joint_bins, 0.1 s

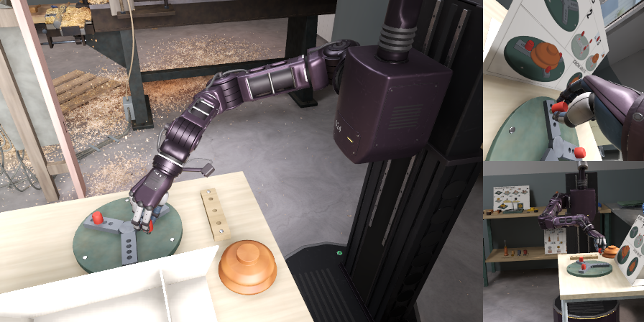R joints 71 21 -77 89 48 -52 17, 585 70 820, 28 3 -96, 59 78 20, 15, tips 13 26 104, 20 53 105, 5 54 105, -9 36 47, -18 35 43. Torso joints 535. Base. Camera 518 647 1389, -18 -78 -59, -98 22 1

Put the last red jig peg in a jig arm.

128 121 127 110 137 136 115 1 128 128 128 128 128 128 128 128 128 128 128 128 128 128 128 128 128 128 128
